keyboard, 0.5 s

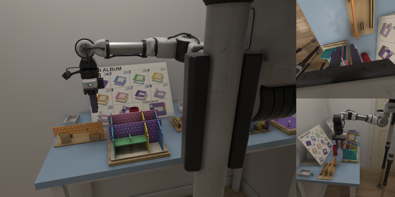R -217 276 674, 0 100 -1, -21 1 98, 26. Base. Camera 443, -2 34 94, 100 5 0

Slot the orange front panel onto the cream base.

> a83 f49 w24
